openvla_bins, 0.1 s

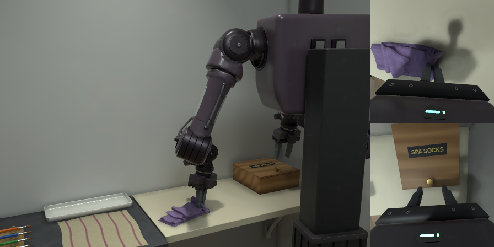R 412 135 1556, -9 91 41, 91 -9 41, 50. L 56 309 1395, -12 98 15, 72 -2 69, 8. Base. Camera 601, -1 -98 -20

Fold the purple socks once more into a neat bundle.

128 128 128 128 128 128 116 124 116 121 139 128 126 16 128 128 128
